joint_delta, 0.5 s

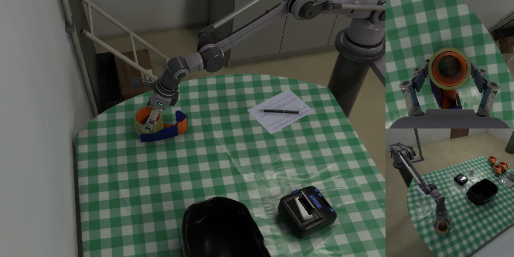R joints -11 73 111 -13 68 31, 750 99 57, 40 -13 -91, -29 -96 1, 89. Camera 799 968 1040, -14 -62 -77, -98 22 0

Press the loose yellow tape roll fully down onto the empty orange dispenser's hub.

R500499497500501499490
